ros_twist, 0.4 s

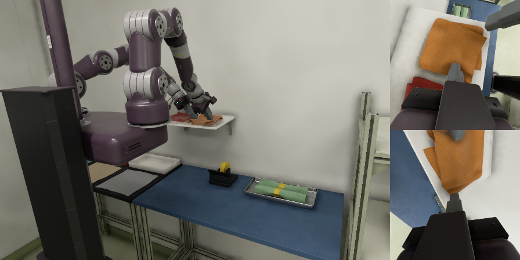R 545 -132 1204, 58 -9 -81, 81 -8 59, 0. L 605 -9 1183, 8 -61 -79, -100 -5 -6, 0. Base. Camera -502 -695 1480, 82 51 -27, 51 -86 -6

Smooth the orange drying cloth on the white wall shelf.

right_twist: {linear: {x: 0.001, y: -0.005, z: -0.003}, angular: {x: -0.01, y: 0.01, z: 0.01}}
right_gripper: {position: 0.000}
left_twist: {linear: {x: 0.000, y: 0.000, z: 0.000}, angular: {x: 0.00, y: 0.00, z: 0.00}}
left_gripper: {position: 0.000}
cmd_vel: {linear: {x: 0.000, y: 0.000}, angular: {z: 0.000}}
